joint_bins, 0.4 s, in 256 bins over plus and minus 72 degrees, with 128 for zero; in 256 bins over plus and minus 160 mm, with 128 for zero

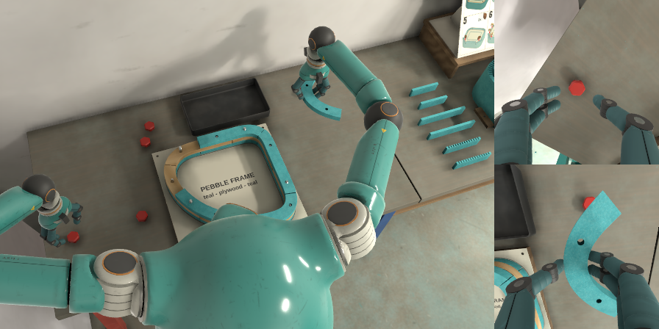R joints 80 59 -61 60 -94 90 -75, 588 -375 124, 0 0 -100, 3 -100 0, 31, tips 0 -24 145, 12 23 147, -12 23 146. L joints 75 102 -87 125 -92 61 -8, 326 396 71, 0 -1 -100, 65 -76 1, 48, tips 0 33 146, 12 -32 147, -12 -32 146. Torso joints 473. Base. Camera -299 106 1325, 49 -16 -86, -25 -97 4

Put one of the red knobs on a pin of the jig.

128 127 128 134 128 128 138 32 128 128 128 128 128 128 128 128 128 128 128 128 128 128 128 128 97 128 128 128 128 128 128 128 128 128 128 128 128 128
